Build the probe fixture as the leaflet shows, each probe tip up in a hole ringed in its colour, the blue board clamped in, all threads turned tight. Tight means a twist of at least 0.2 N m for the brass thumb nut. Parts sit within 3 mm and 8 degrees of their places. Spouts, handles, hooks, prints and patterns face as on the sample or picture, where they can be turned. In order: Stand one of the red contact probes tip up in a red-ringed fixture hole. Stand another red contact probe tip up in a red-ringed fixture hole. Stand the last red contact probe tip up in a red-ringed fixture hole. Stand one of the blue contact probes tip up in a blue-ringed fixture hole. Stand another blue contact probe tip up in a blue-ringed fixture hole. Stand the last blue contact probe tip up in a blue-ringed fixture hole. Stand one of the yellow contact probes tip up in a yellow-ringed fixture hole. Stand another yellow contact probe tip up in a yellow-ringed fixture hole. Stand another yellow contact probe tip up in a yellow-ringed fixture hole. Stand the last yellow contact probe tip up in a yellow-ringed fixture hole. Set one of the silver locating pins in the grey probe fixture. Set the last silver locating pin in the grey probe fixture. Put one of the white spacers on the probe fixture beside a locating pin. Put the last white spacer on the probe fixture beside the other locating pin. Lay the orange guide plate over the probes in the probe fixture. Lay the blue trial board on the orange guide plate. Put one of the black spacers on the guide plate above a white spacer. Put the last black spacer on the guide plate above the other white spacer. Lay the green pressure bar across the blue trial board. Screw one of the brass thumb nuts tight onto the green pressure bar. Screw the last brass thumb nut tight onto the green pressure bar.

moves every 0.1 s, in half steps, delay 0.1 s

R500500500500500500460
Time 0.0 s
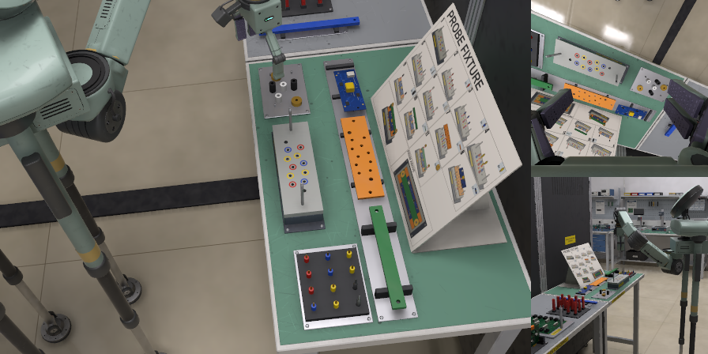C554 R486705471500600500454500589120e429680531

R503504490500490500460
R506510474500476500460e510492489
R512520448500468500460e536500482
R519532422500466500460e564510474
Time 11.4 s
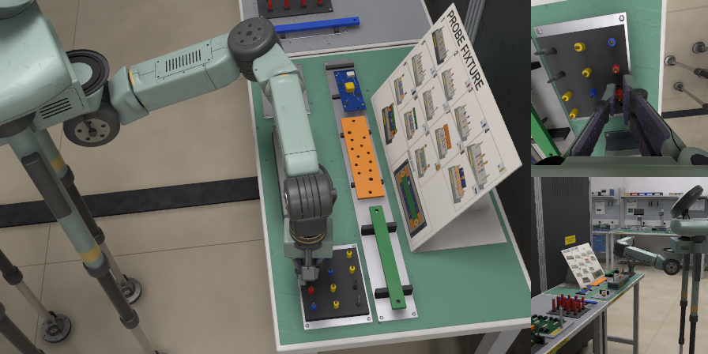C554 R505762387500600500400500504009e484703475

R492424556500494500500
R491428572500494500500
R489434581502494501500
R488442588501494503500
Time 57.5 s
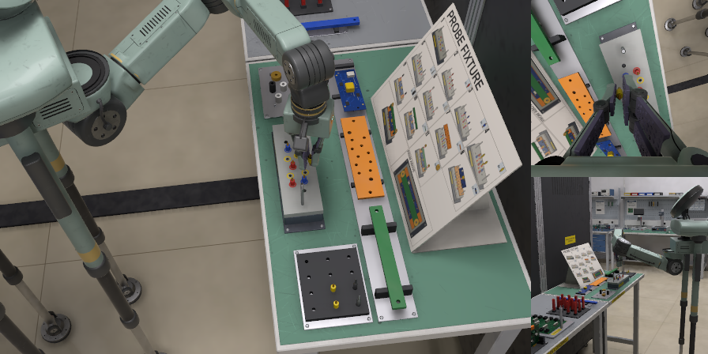C554 R507742439501600500403501524008e463694514

R491568522
R497546510
R499522502
hold
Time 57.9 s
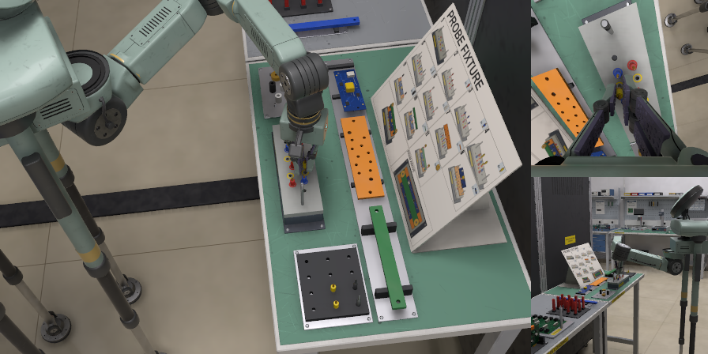C554 R505754444500600500403500524008e460700521

hold
hold
R500506500
R500512500
R500514500
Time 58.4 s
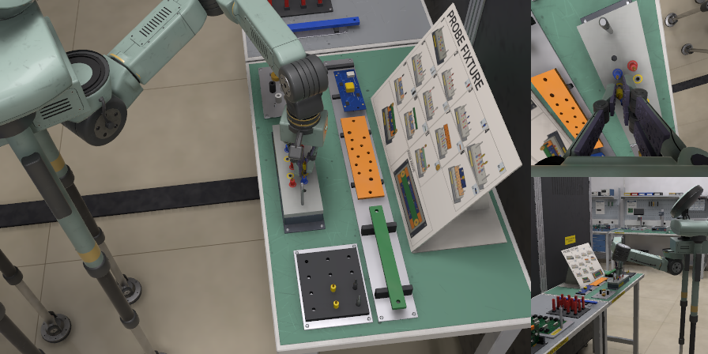C554 R505755443500600500403500524008e460701521

R500514500
R500514500
R500516500
R500516500
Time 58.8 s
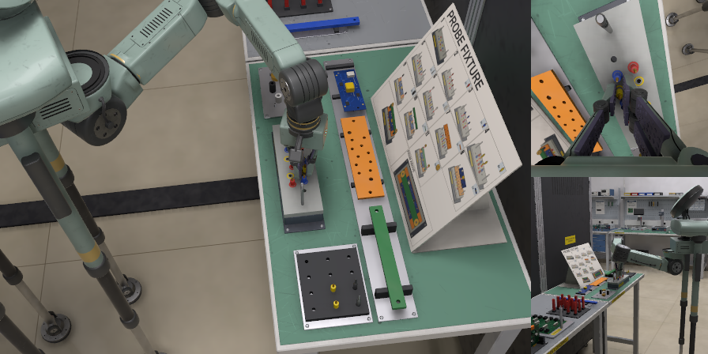C554 R505758444500600500403500524008e460702522

R500516500
R500514500
hold
hold
R500506500
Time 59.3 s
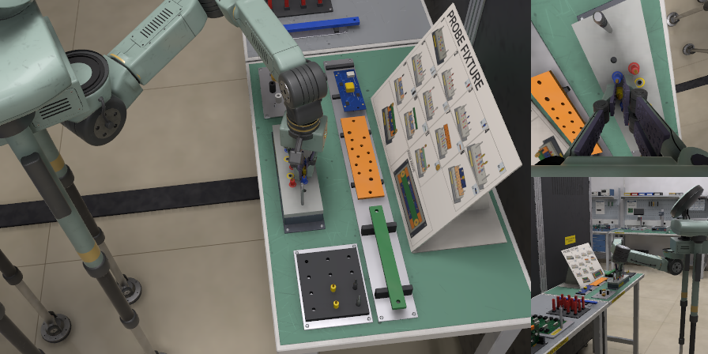C554 R505759444500600500403500524008e460703522

R500502500500500500510
R500502500500500500504
hold
R500498500
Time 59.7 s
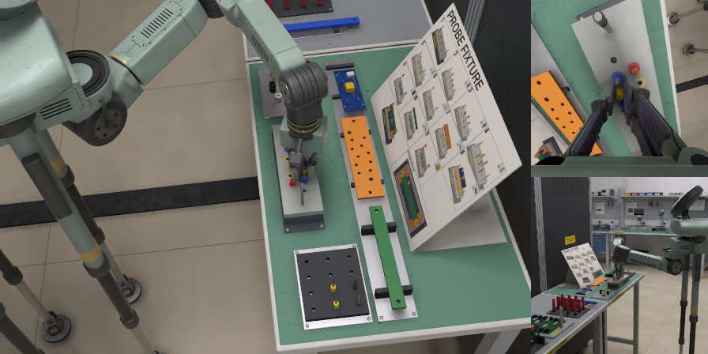C554 R505759443500600500403500524013e460703522

R500492500
R500480500
R501464498
R502440492
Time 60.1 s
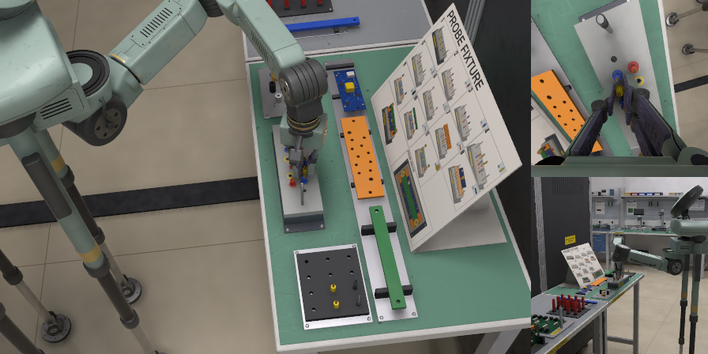C554 R505756444500600500403500524013e460702522

R504420478500500500507
R509422451500496500500
R513442424500492500500
R518470406500492500500
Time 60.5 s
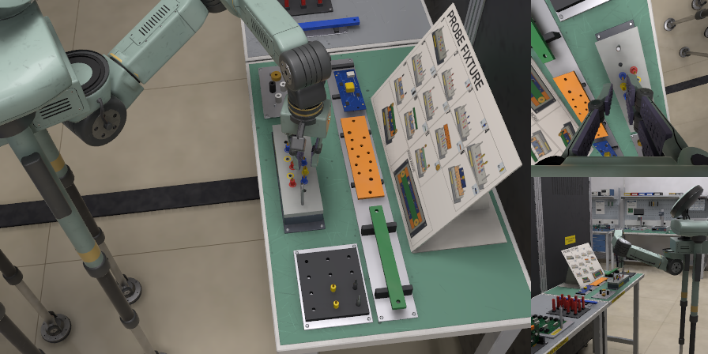C554 R506741436500600500403500522020e462695516

R518490395500492500500
R518508395500490500500
R518518395500490500500
R518524395498492499500
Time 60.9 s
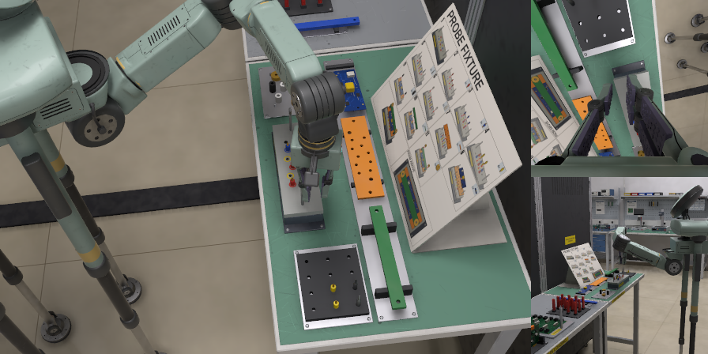C554 R510739414499600501401499516020e472690497

R519530398498492499500
R518536400498490499500
R518544402499490497500
R517556412499492497500
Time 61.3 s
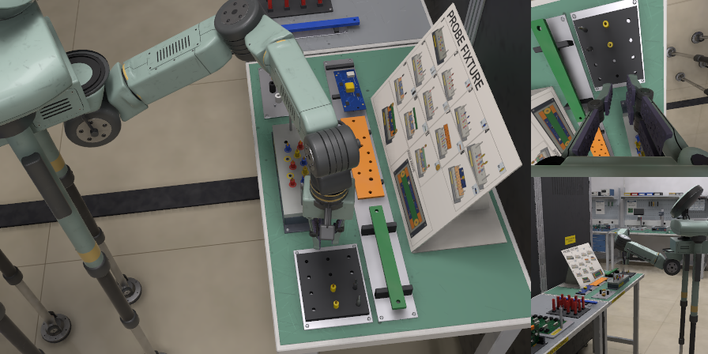C554 R514746392499600500400499509020e479693478

R514564427498492499500
R510556458
R504540482
R502522496
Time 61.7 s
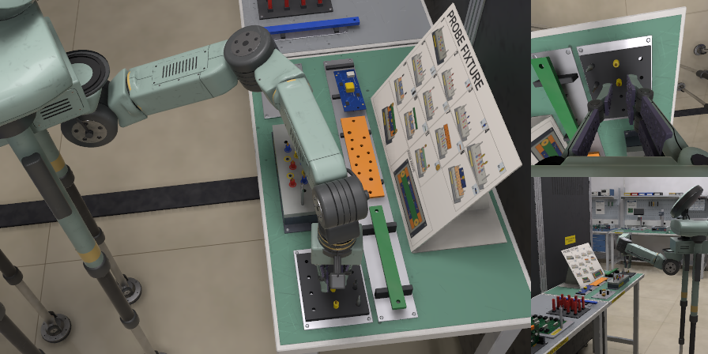C554 R516757379499600500400499505020e483699463

R500508500
hold
hold
R500512500
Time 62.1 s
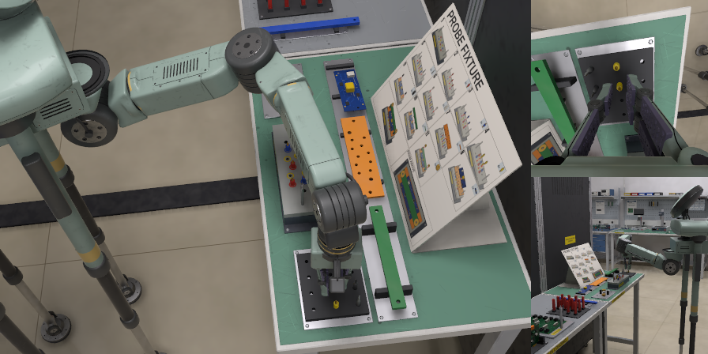C554 R516759379500600500400500505020e484700463

R500522500
R500530500
R500528500
R500520500
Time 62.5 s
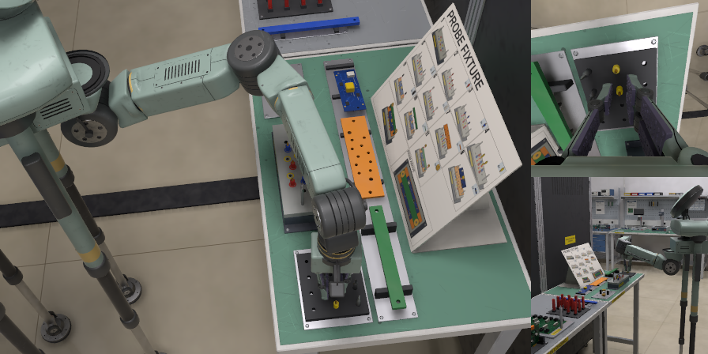C554 R516764379500600500400500505020e484702464

R500510500500500500480
R500506500
hold
hold
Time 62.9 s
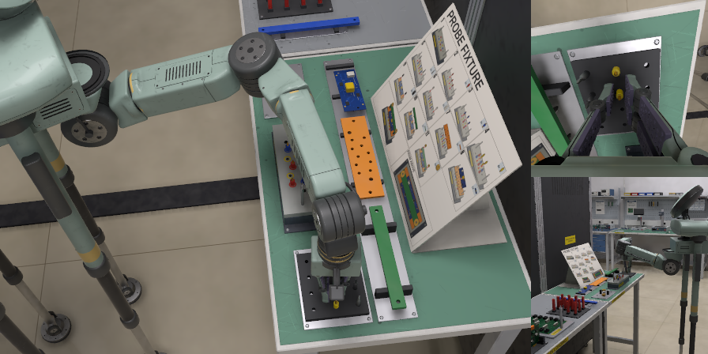C554 R516766379500600500400500505012e485704464

hold
hold
hold
R500490500
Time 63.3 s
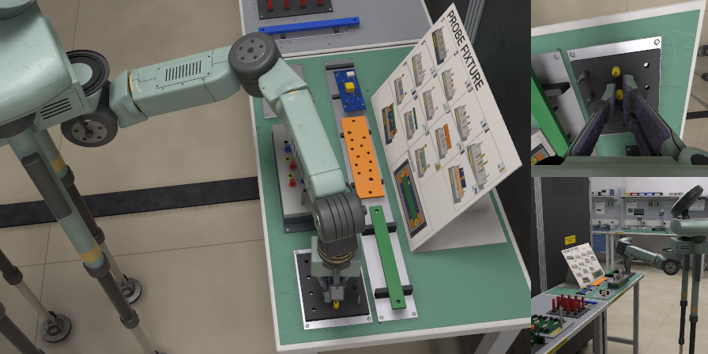C554 R516766379500600500400500505009e485704464

R499476502
R498460508
R496448518
R488436541500498500500
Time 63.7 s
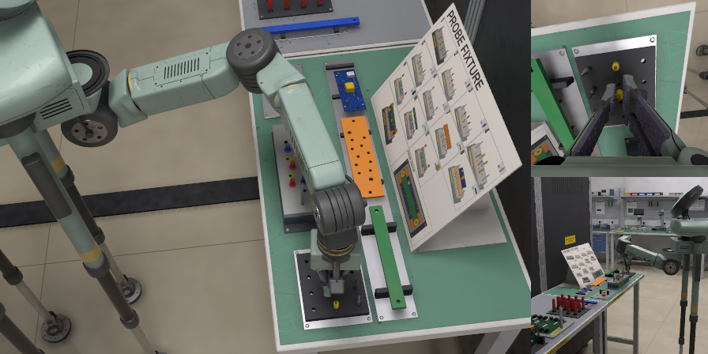C554 R516760380500600500400500505009e484702464

R481434566
R477436582502498501500e480476577
R476442589e482496581
R475450590502498501500
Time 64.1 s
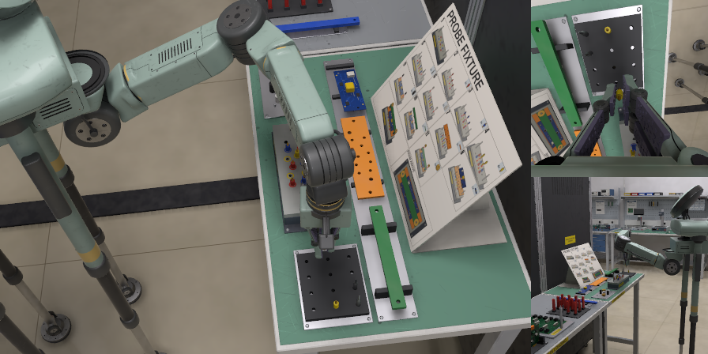C554 R512746394501600500400501503009e480695477

R473456594
R473456598501498503500
R473460598501498503500
R473468600
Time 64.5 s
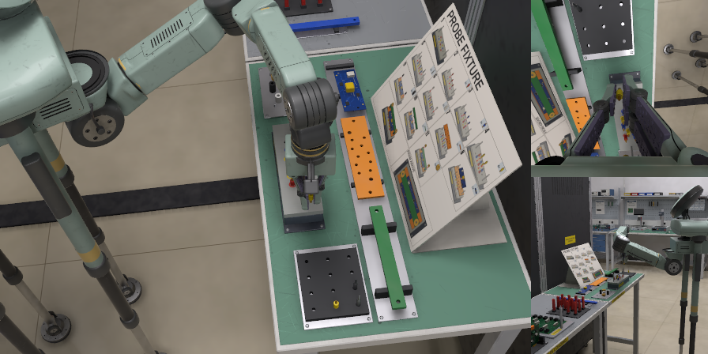C554 R507736415500600500400500502009e474692495

R472474602502498501500
R472488602
R472504602501498503500
R476532593501496503500
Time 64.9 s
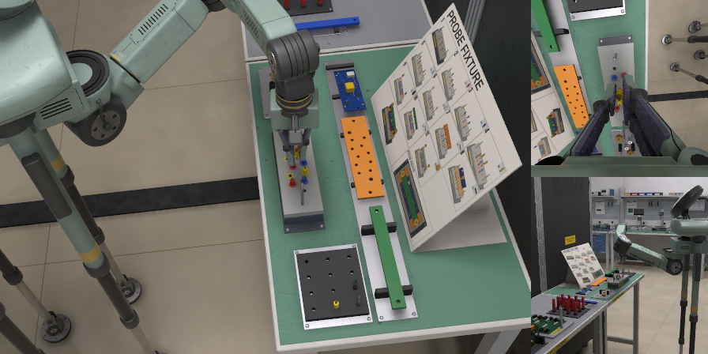C554 R500732436501600500400501501009e462691513

R480560581e446530569
R486582555500498500500e459532551
R491586531
R496568513
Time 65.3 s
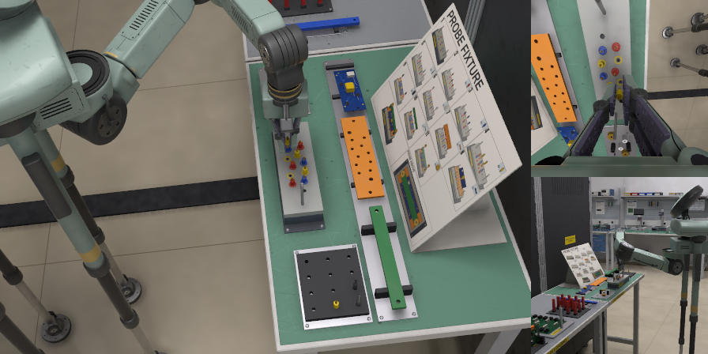C554 R497746451500600500400500499009e452698527

R499548506
R499522502
hold
hold
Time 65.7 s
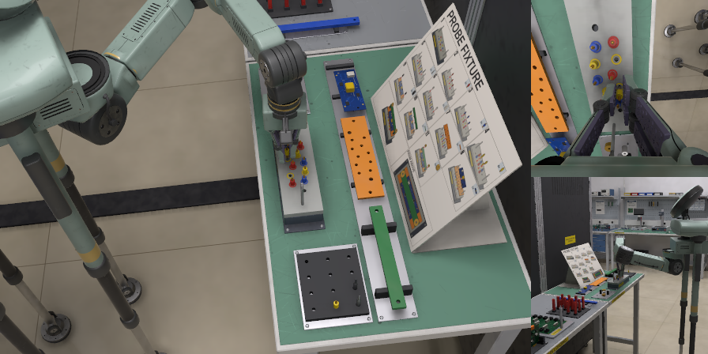C554 R496755453500600500400500499009e451703530

hold
R501506498
R501512498
R500514500
R500514500
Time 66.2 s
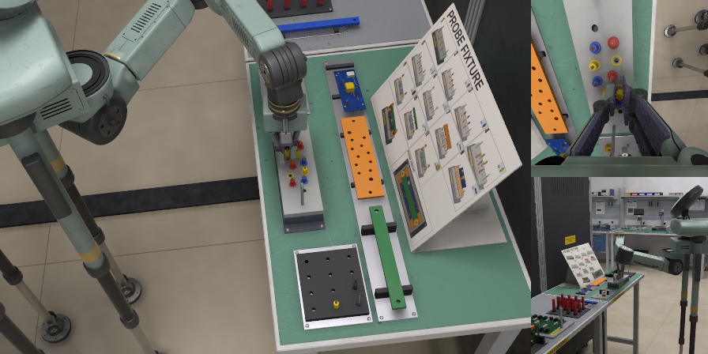C554 R496756453500600500400500499009e451703530

R500514500
R500516500
R500516500
R500516500
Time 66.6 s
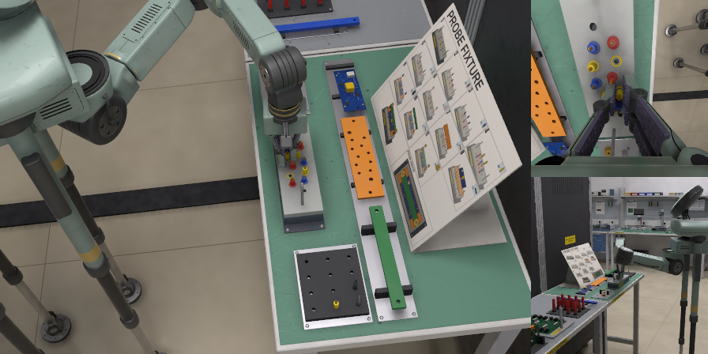C554 R496758453500600500400500499009e451704531

R500512500
hold
hold
R500506500
R500502500500500500510
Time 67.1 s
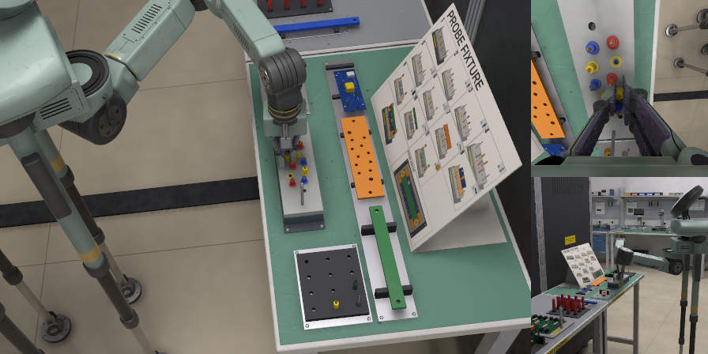C554 R496759453500600500400500499009e451705531

R500502500500500500503
hold
R500498500
R500492500
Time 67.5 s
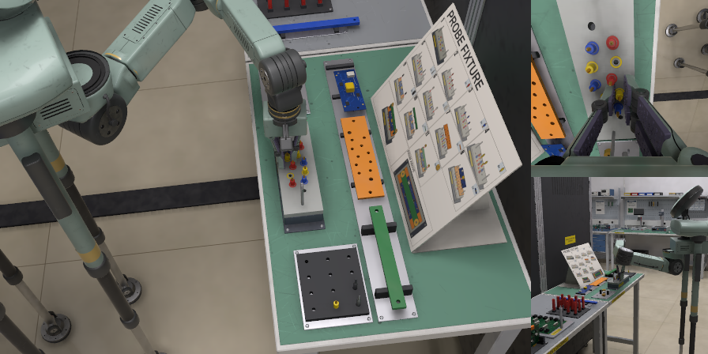C554 R496759453500600500400500499012e451705531

R500478500
R501462498
R504434488
R506414474500500500508
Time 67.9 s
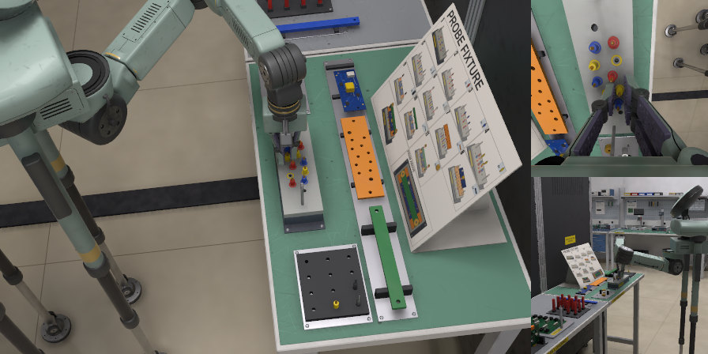C554 R496755453500600500400500499012e451703530

R513420446
R522440419500498500500
R527466400
R527488391500498500500
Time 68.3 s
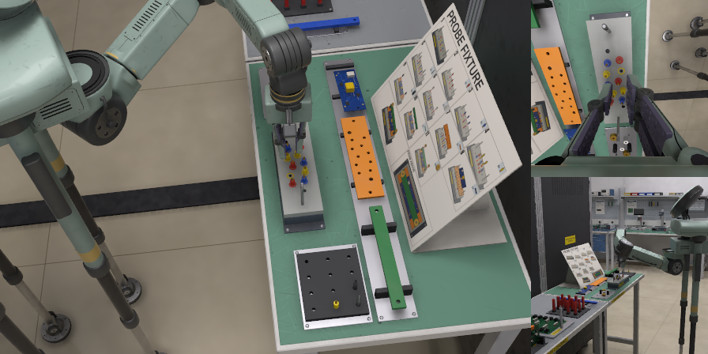C554 R499738442500600500400500498020e457693520

R528506389500498500500
R529516392
R529522392
R529526392498498499500
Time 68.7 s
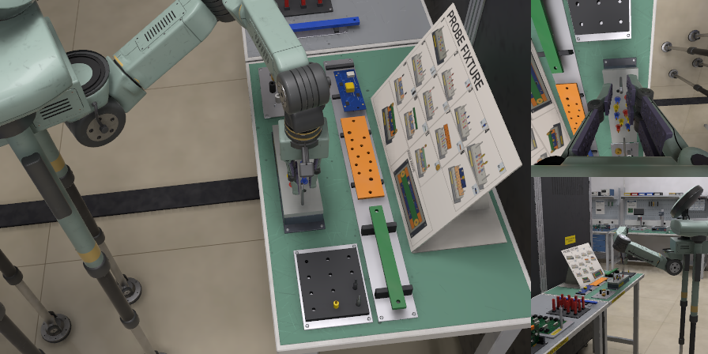C554 R505738418500600501400500497020e470690500

R529532392
R528534393
R527538397499498497500
R528542398
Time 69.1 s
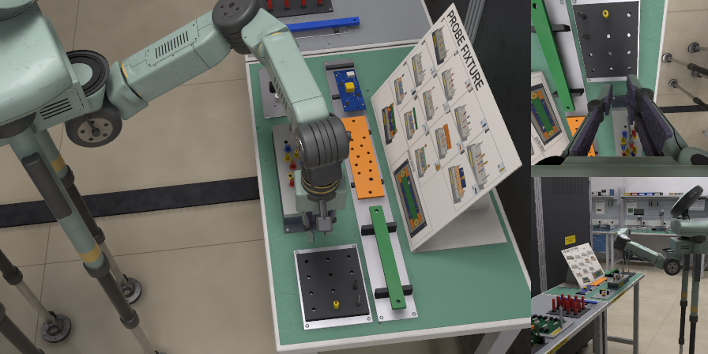C554 R511744395499600500400499496020e479693479

R527548404498498499500
R524554411
R516550441
R508542470
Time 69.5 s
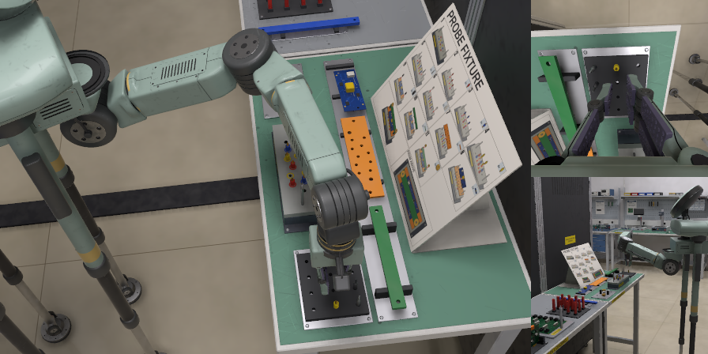C554 R516754374499600500400499495020e483699458

R504524491
hold
hold
hold
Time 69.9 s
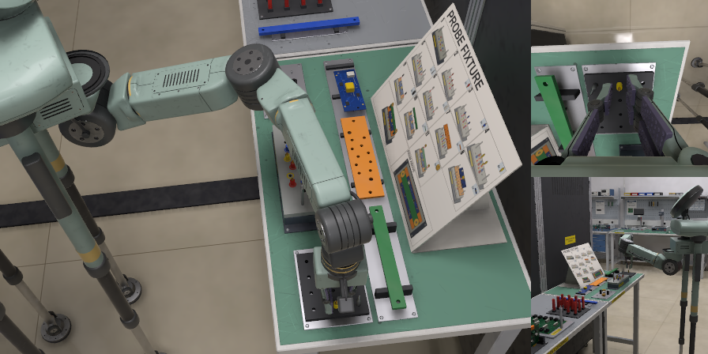C554 R517759370500600500400500495020e484702454

R502512501
R500522500
R500530500
R501530498
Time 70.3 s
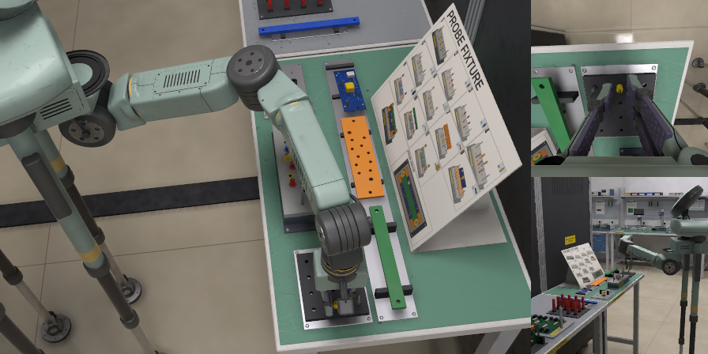C554 R517762370500600500400500495020e484703455

R502522501
R500512500500500500480
R500504500
hold
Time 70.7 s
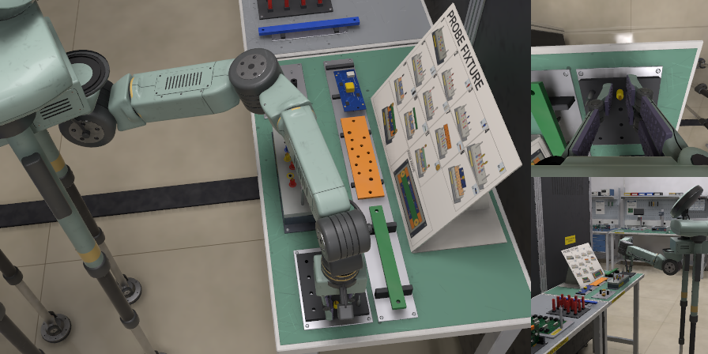C554 R517766370500600500400500495016e485705455

hold
hold
R500488500
R501474503
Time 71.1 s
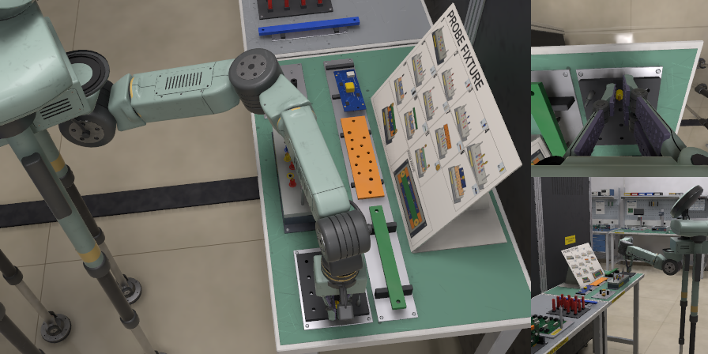C554 R517766370500600500400500495009e485706455

R496460516
R489452535
R482442563
R477438582
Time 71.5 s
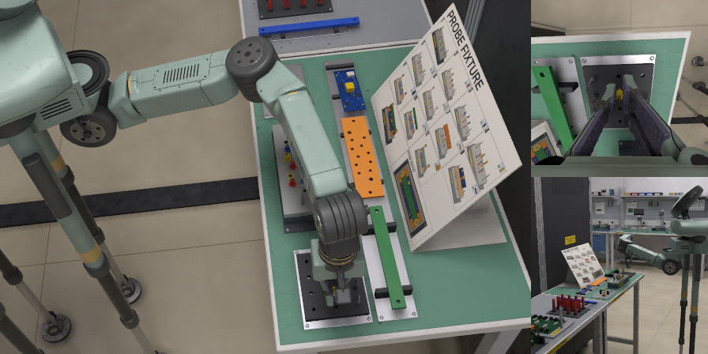C554 R516757375500600500400500495008e484701458

R474442592
R472444598
R471446599
R471450599e473490587
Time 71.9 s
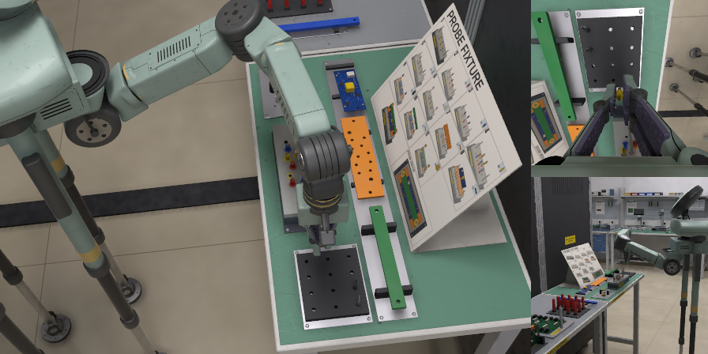C554 R510744395501600499400501495008e480693478

R471454599e475510586
R471458604e468510587
R472468607e456500588
R470484606e450502587
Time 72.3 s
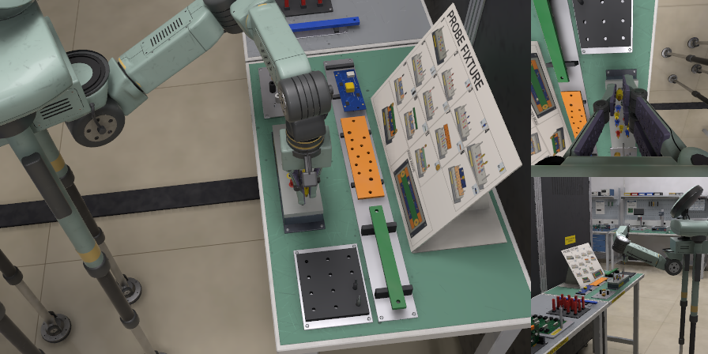C554 R504735417501600499400501495008e473693497

R470514601e450518587
R474544592e447520579
R482574567e458524562
R488590541e479538543
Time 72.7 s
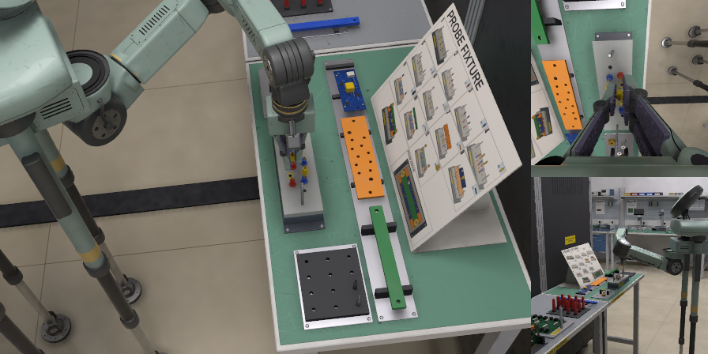C554 R499740438500600500400500494008e462695516

R496574518
R499552506
R499526502
hold
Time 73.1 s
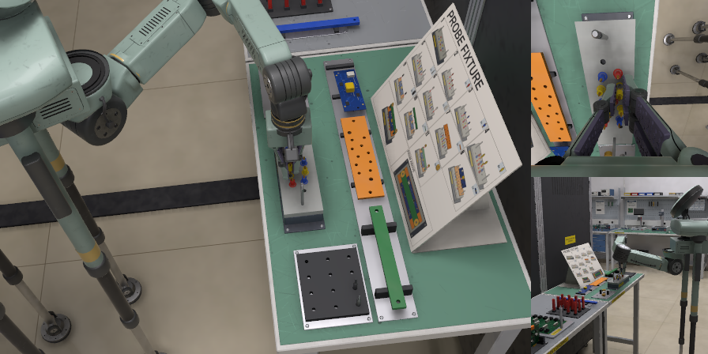C554 R498754441500600500400500495008e459702523

hold
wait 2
R500506500
R500512500
R500514500
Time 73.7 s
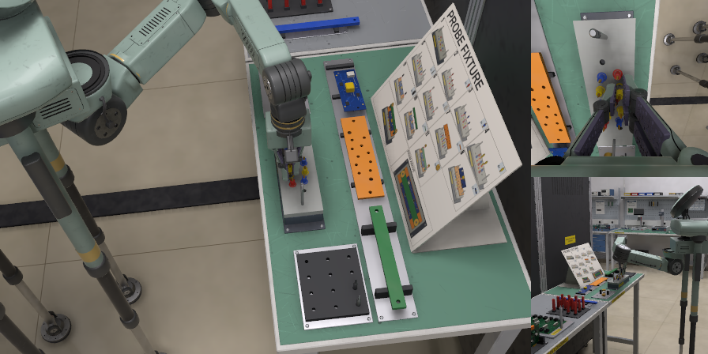C554 R498755441500600500400500495008e459703523

R500512500
R500514500
R500516500
R500518500
